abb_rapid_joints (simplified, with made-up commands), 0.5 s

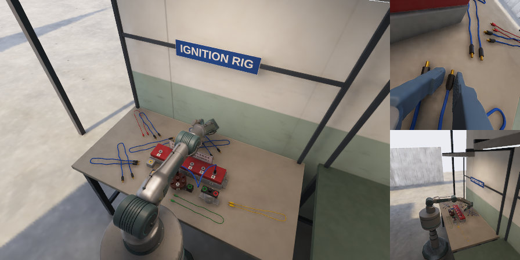R joints 22 86 38 39 77 34, 726 -120 20, 2 65 -76, 95 22 22, 22. Torso joints 266. Base. Camera -274 -226 1179, 70 4 -71, 7 -100 2
MoveAbsJ [22.2,85.7,37.5,39.0,76.7,34.2], v10, fine, tool0;
g_MoveTo 22.3;
Set_torso [265.6];
Set_base [0.0,0.0,0.0];

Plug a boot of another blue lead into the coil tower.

MoveAbsJ [22.3,85.5,38.3,39.3,76.0,33.4], v10, fine, tool0;
g_MoveTo 0.3;
